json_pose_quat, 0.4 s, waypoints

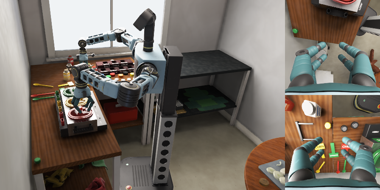R 498 -479 173, 0 1 -100, -26 96 1, 47, tips 19 -32 131, 19 32 131, -19 31 131, -19 -31 131. L 418 279 278, -1 0 -100, -90 -43 1, 31, tips 18 23 131, 19 -24 131, -19 -23 131, -19 23 131. Base. Camera 258 1417 1013, -12 -86 -49, -99 10 6
{"right": {"position": [0.498, -0.479, 0.173], "rotation": [0.002, -0.134, 0.991, 0.007], "gripper": 0.047, "thumb": [0.019, -0.032, 0.131], "index": [0.019, 0.032, 0.131], "middle": [-0.019, 0.031, 0.131], "ring": [-0.019, -0.031, 0.131]}, "left": {"position": [0.418, 0.279, 0.278], "rotation": [0.003, 0.844, -0.536, -0.002], "gripper": 0.031, "thumb": [0.018, 0.023, 0.131], "index": [0.019, -0.024, 0.131], "middle": [-0.019, -0.023, 0.131], "ring": [-0.019, 0.023, 0.131]}, "base": [0.000, 0.000, 0.000]}

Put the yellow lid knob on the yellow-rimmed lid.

{"right": {"position": [0.498, -0.505, 0.090], "rotation": [-0.001, -0.137, 0.991, 0.001]}, "left": {"ring": [-0.019, 0.023, 0.130]}}
